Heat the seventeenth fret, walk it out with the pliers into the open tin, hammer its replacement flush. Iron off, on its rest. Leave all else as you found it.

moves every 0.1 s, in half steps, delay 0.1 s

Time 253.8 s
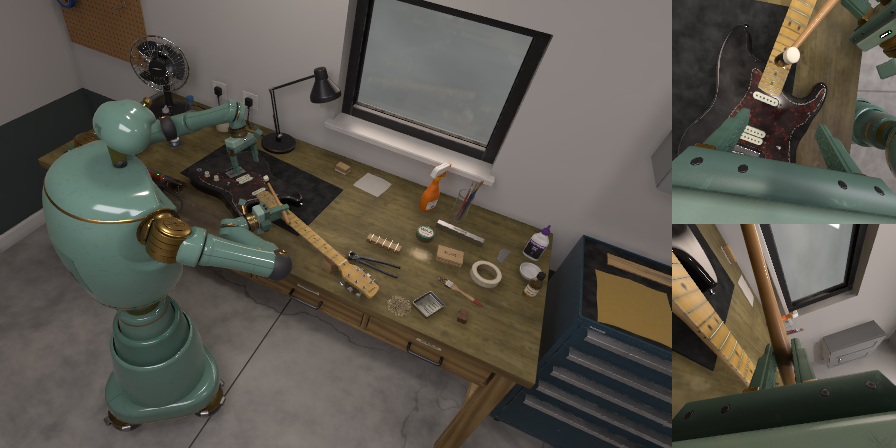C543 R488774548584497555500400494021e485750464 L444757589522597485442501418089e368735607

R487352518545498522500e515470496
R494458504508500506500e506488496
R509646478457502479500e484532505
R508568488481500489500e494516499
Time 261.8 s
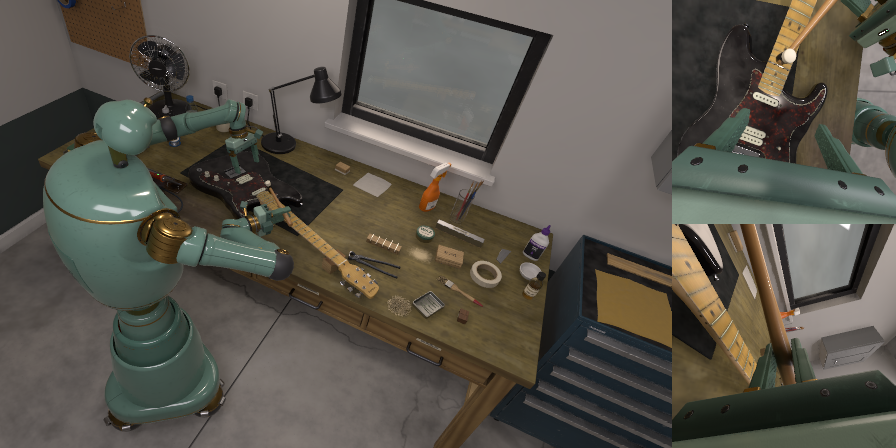C543 R490770547585500553501400498021e486748464 L445757589521597485442500418089e368735607

R496498498
hold
hold
R496468507513502506500
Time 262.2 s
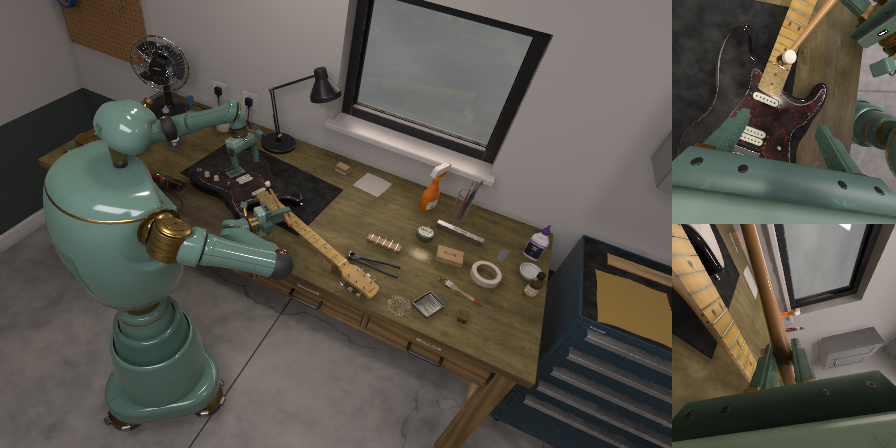C543 R489771547584500553501400498021e486748464 L445757589521597485442500418089e368735607

R492436516526504511500
R490422520532504511500e496500518
R490454515523504507500
R504594491477504489500e488524505
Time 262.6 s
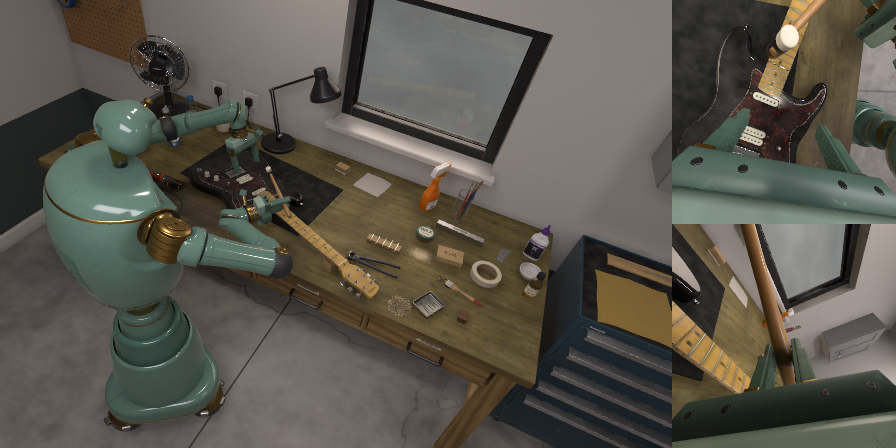C543 R488759550586496551507402481021e485749465 L445757589521597485442500418089e368735607

R514704467439502475500e482540500
R503550488486498493500e497508496
R488354521546498520500e513472502
R495456506510500507500e505488498
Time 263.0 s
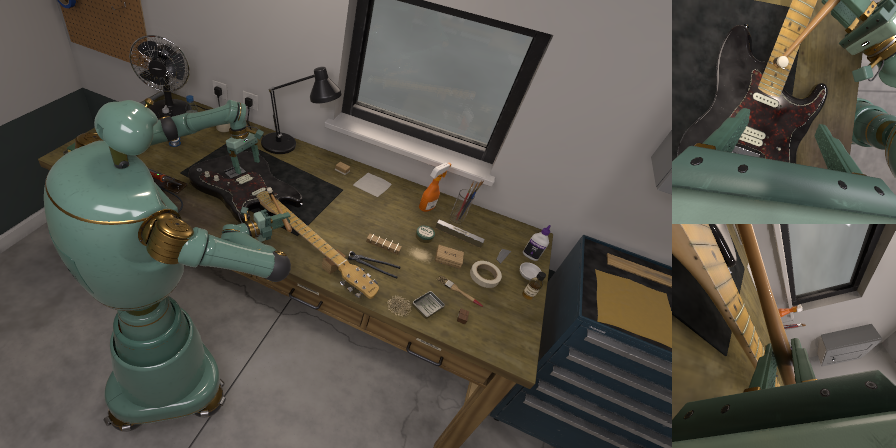C543 R489772549586498550501400493020e483753466 L445757589521597485442500419089e368735607

R508644475456500481500e487528500
R504542491490500493500e496508498
R489326526553500524500e513470506
R489314532549504526500e510470516
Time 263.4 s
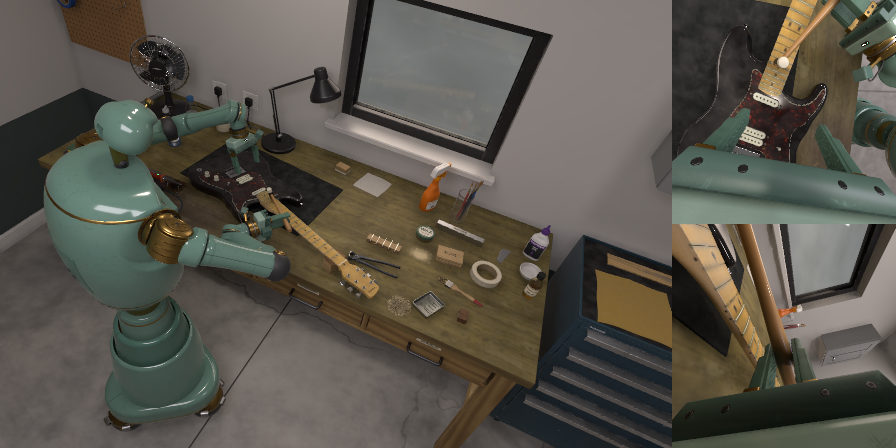C543 R489772549586498550502400493021e483753466 L445757589521597485442500419089e368735607

R497444514513508509500e496502518
R512626486461506485500e487528500
R515722461432502475500e481542493
R503550486485500495500e496510494
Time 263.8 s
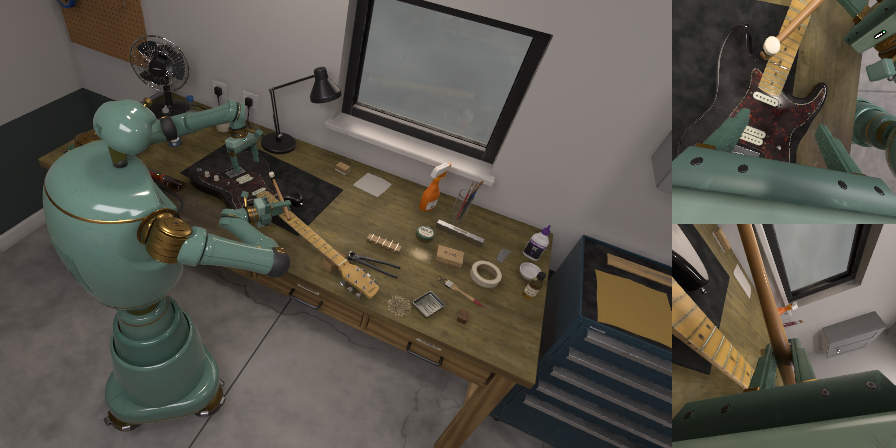C543 R490774550589501546502400498021e483752469 L445757589521597485442500418089e368735607

R490350524546500520500e511474505
R496454509510500507500e504488500
R503652470455498482500e487528496
R504568482483498489500e495512496
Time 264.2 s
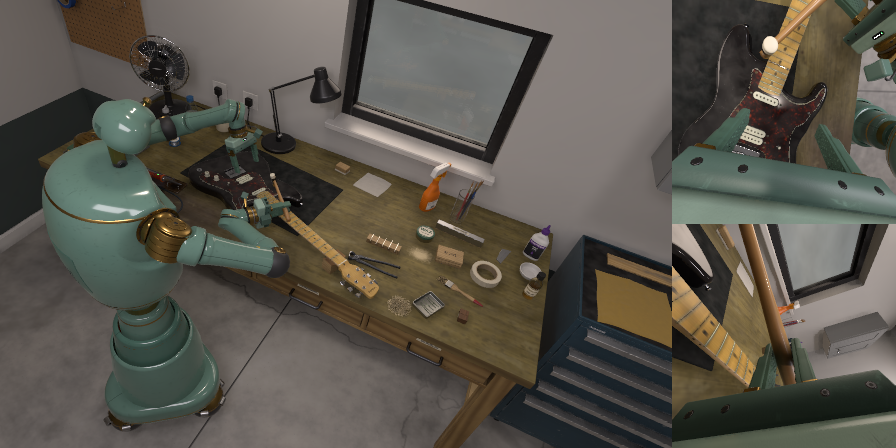C543 R489773550589502546503400498021e483752468 L444757589522597485442501418089e368734607

R497386516536500513500e513476500
R494390508523496511500
R496498480492490494500
R503536475484492488500
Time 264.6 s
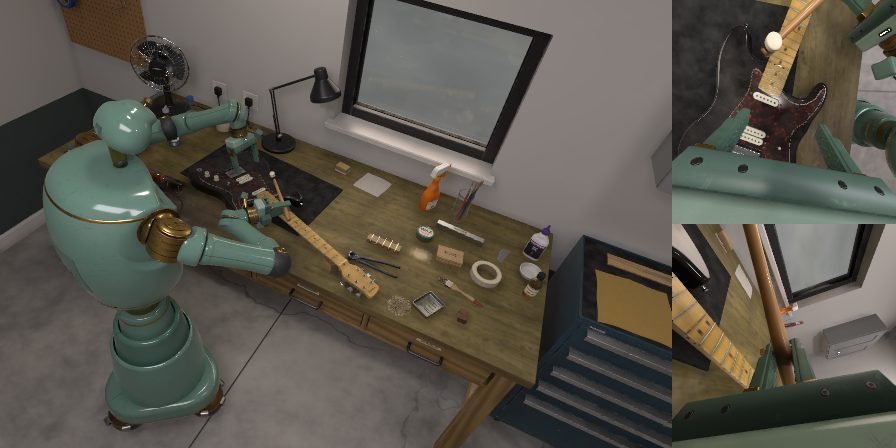C543 R489767549587500549504400493021e484750467 L444757589522597485442500418089e368735607

R506516487
hold
hold
hold
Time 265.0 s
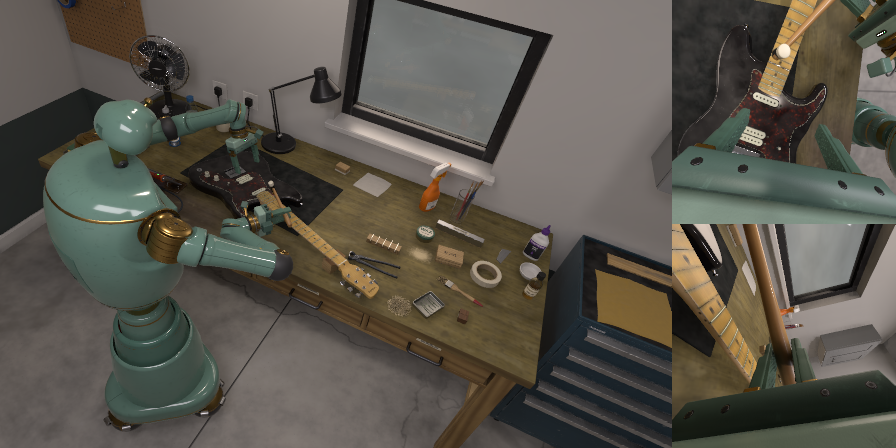C543 R490771547586500551500400499020e485749464 L445757589521597485442500418089e368735607

hold
R493468505513496504500
R485438513527490509500
R484424514533488510500e510476498
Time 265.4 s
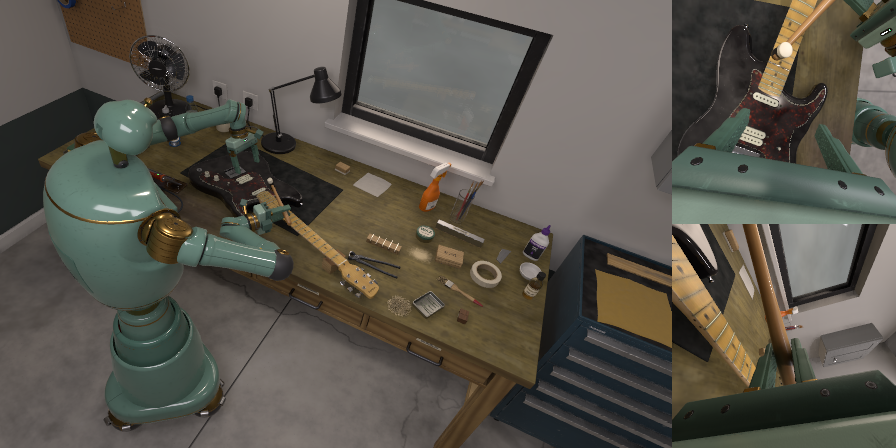C543 R489766548585498553502400493020e485749464 L445757589521597485442500418089e368735607

R488452510526490506500e509480500
R505594489478494485500e496510500
R519706471441500471500e482540505
R505552489486500493500e496510498
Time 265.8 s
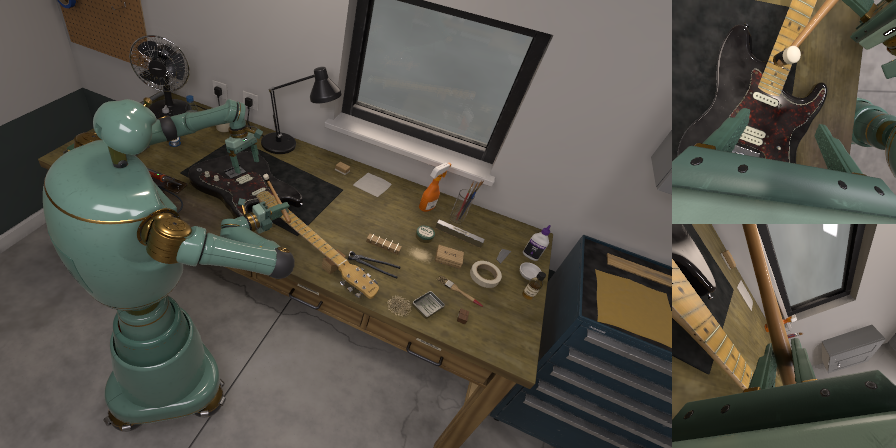C543 R488774548582496558498400495021e486747464 L444757589521597485442500418089e368735607

R484352519544498524500e514470494
R493456505510500507500e506488496
R511644477458502477500e486532506
R506540492490500493500e496510500
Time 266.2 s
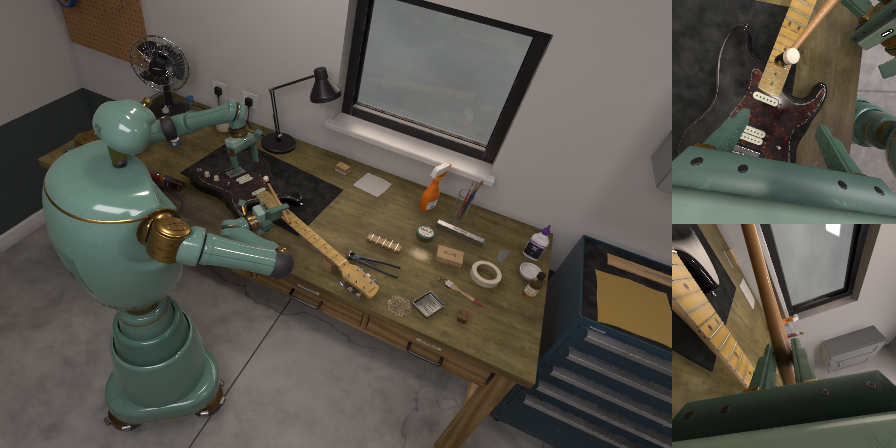C543 R488774548582497557499400496021e486747464 L444757589522597485442501418089e368735607

R486350520544498524500e514468494
R494458504508500506500e506486496
R510646476458500477500e486532506
R506566487483500489500e496516500
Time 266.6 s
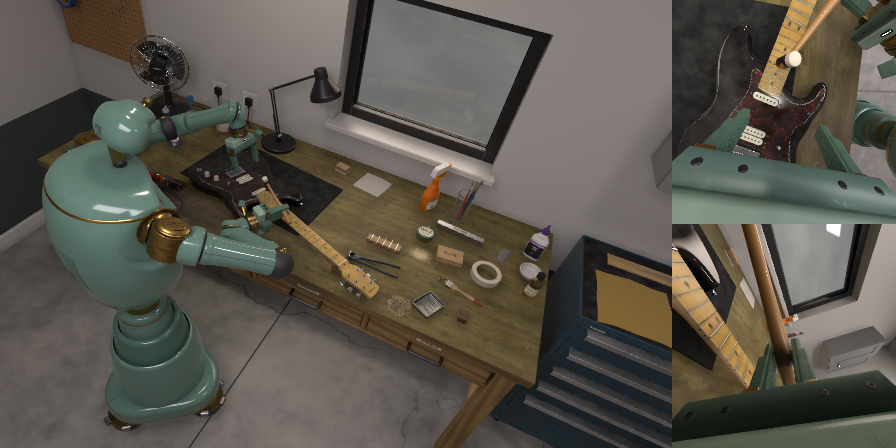C543 R488774548582496557498400496021e486747464 L444757589522597485442501418089e368734607

R493384514533500519500e512476495
R495386515519510516500
R505494498487518500500
R510536494480514495500
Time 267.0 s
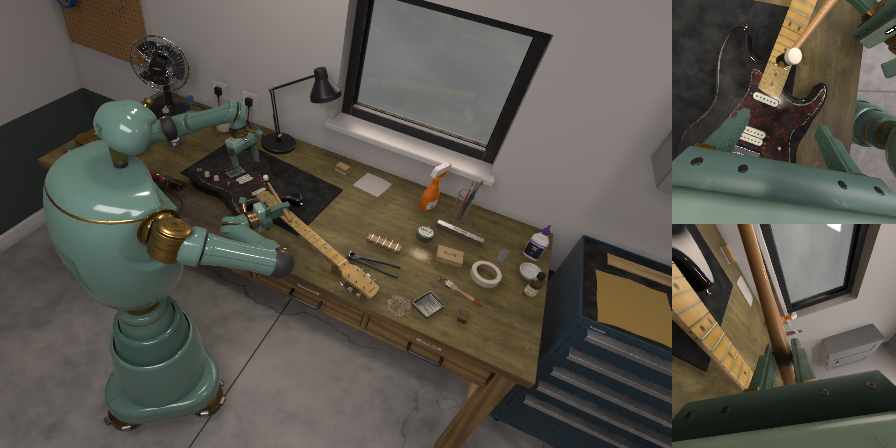C543 R488766549584498554502400493020e486747464 L444757589522597485442501418089e368735607

hold
hold
hold
hold
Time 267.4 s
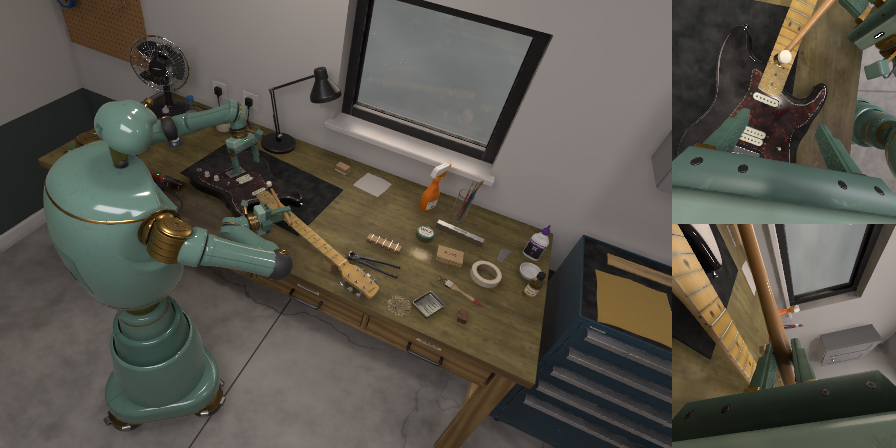C543 R489770548586500550500400500021e485750465 L445757589521597485442500418089e368735607

hold
R502468514512506508500
R504434529522512515500e492502530
R503422535526514519500e488502539
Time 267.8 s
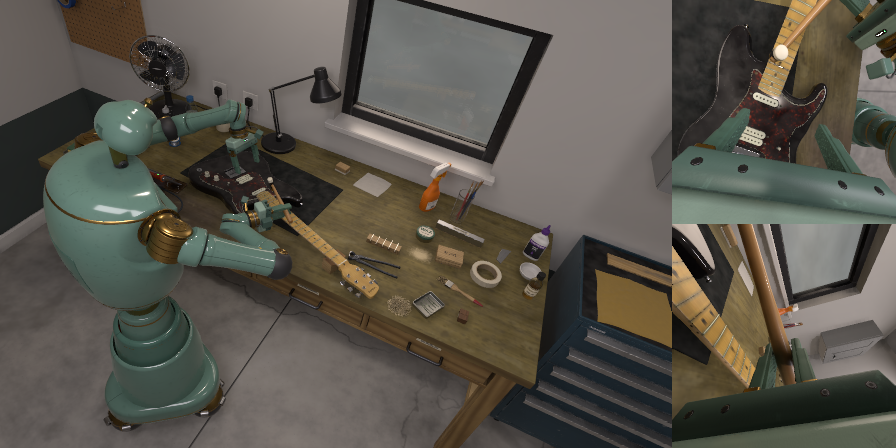C543 R490766550588501548504400494021e484751466 L445757589521597485442500418089e368735607

R502450528519514516500e485508535
R501592489474506498500e485528504
R498700454437498483500e484540483
R499550484485498495500e498510490
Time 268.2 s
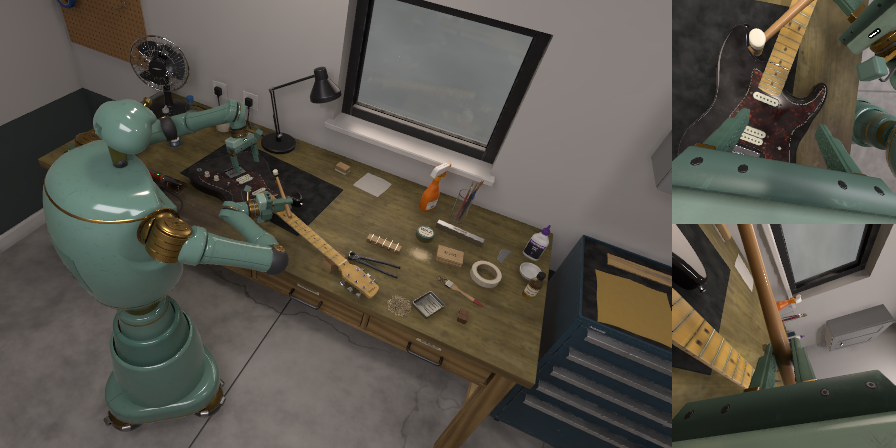C543 R490773552591507540508400501021e482753472 L444757589521597485442500418089e368735607

R499350533548502517500e510472516
R497460510511500505500e505490503
R497640465456496485500e489526486
R503540486490498493500e499508493
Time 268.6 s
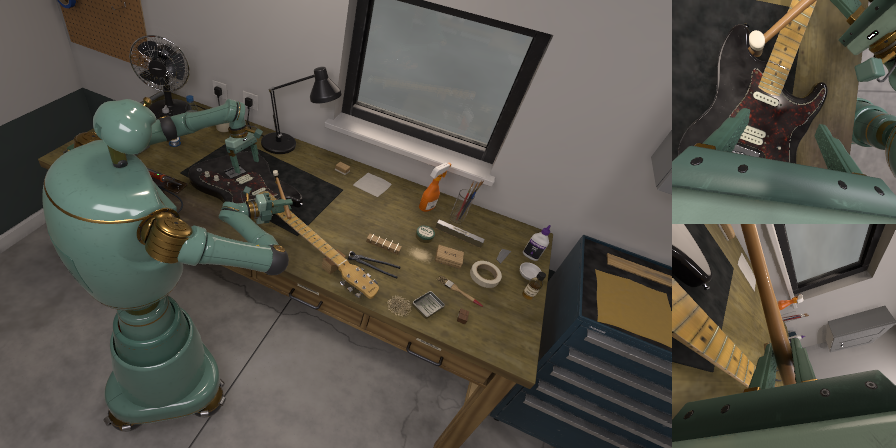C543 R490773552591508541508400501021e482753472 L444757589522597485442500418089e368735607

R503352530548504515500e510472516
R497456510511502505500e503490504
R493644465453496486500e489528486
R499566479482496491500e498514490
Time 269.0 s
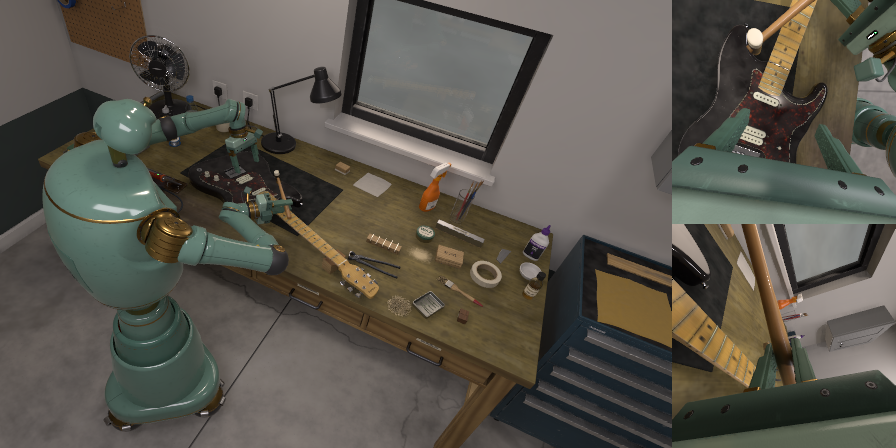C543 R490773552591507540507400501021e482753472 L444757589522597485442500418089e368734607

R504384520539500512500e511476505
R496394507530492506500
R489502468501482485500
R494542462491484482500
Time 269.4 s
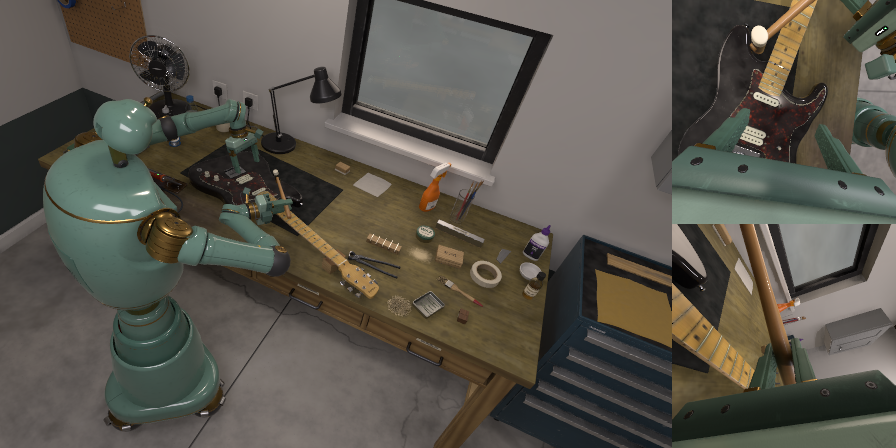C543 R490766551589503545507400494021e483752469 L444757589522597485442500418089e368734607

hold
hold
hold
R498500499500500500500
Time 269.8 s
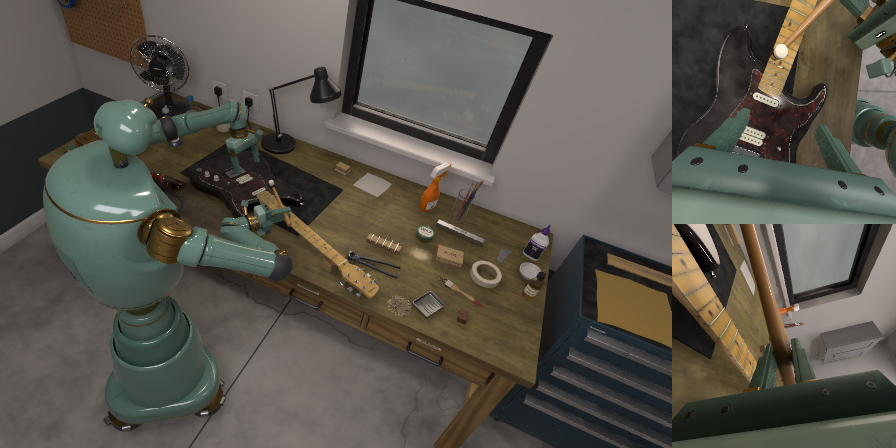C543 R490770547587500550501400497021e485750465 L445757589521597485442500418089e368735607

hold
R497482501508496502500
R489452508522492506500
R486430511531488509500e513474497
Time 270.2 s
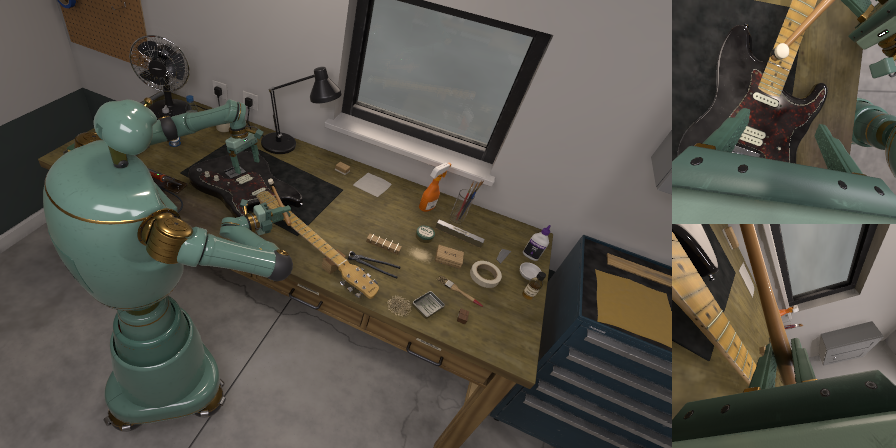C543 R489768548586499551502400494021e485750464 L445757589521597485442500418089e368735607

R486424511533486510500e513470497
R496518498504490497500e504492493
R514680476452498474500e486534502
R513650478458500477500
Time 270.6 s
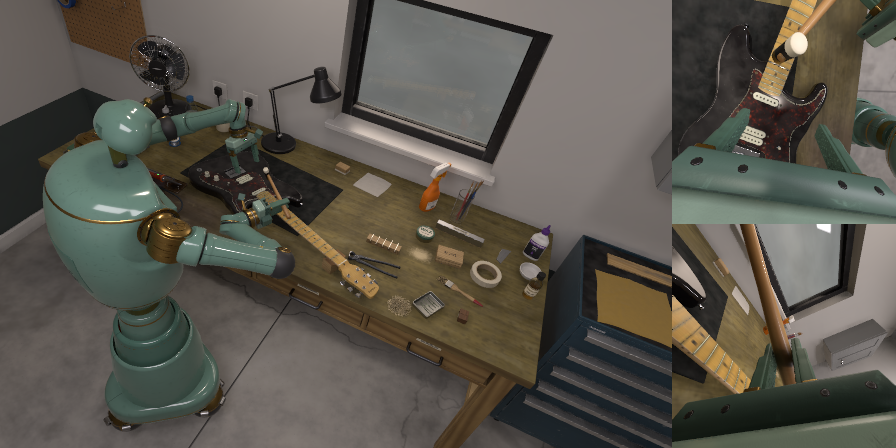C543 R488766549582494557503401486021e487746463 L444757589521597485442500418089e368735607

R493416510525498512500e508482497
R488376516532500520500
R504580487474502489500e491518505
R510622480467500481500
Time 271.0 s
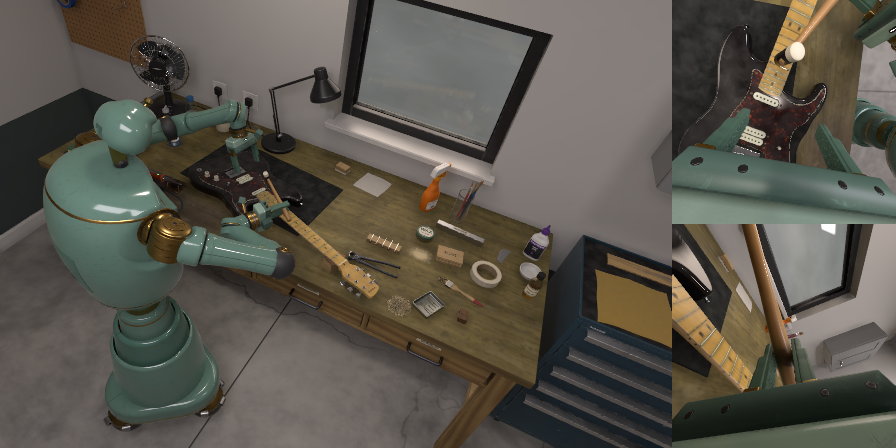C543 R488767548582495557503401488021e487746463 L444757589522597485442501418089e368735607

R494418508528498511500e506484496
R488378514533500519500e512470495
R504578487477502489500e491516505
R512638479461500479500e487532505
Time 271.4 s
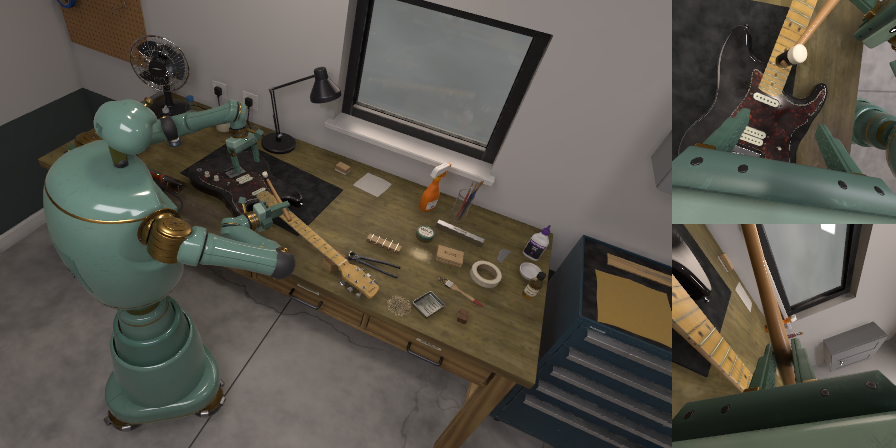C543 R488767548582495557503401488021e487746463 L444757589522597485442501419089e368734607

R498458504513498506500e504492495
R490370515530504521500e513472495
R498444504503512508500e502496505
R510526494480514495500e493516510
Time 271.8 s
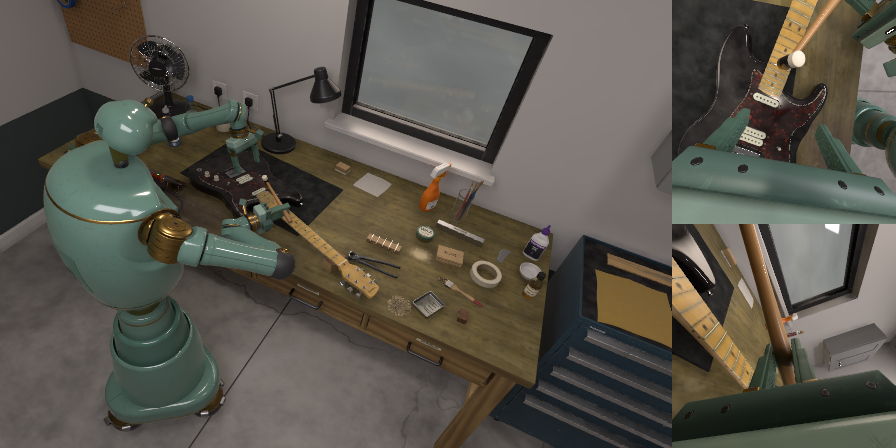C543 R488765548583497556504401488021e487747463 L445757589521597485442500419089e368735607

R512528495487508496500e493512505
R504508497
hold
hold
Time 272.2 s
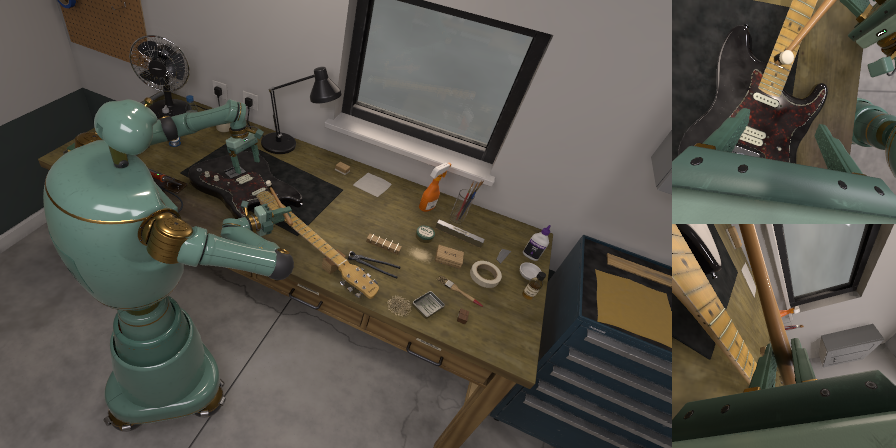C543 R490770547586500552501400498020e485749464 L445757589521597485442500419089e368735607

hold
R504466515509508509500
R505434531517516515500
R504420538520520519500e484510546
